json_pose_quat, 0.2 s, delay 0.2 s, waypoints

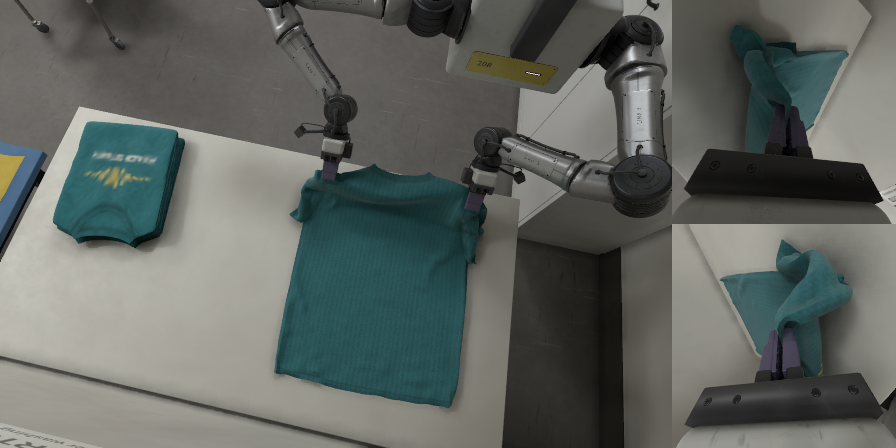R 395 -395 119, 73 0 -69, -69 0 -73, 3. L 396 -4 117, 73 0 -69, 69 0 73, 3. Base. Camera 893 -305 1138, -34 -4 -94, -21 98 3
{"right": {"position": [0.395, -0.395, 0.119], "rotation": [0.280, -0.649, 0.650, -0.280], "gripper": 0.003}, "left": {"position": [0.396, -0.004, 0.117], "rotation": [0.278, 0.649, 0.650, 0.280], "gripper": 0.003}, "base": [0.000, 0.000, 0.000]}

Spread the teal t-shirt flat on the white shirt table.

{"right": {"position": [0.349, -0.395, 0.040], "rotation": [0.286, -0.646, 0.647, -0.286], "gripper": 0.000}, "left": {"position": [0.349, -0.004, 0.040], "rotation": [0.284, 0.647, 0.647, 0.287], "gripper": 0.000}}
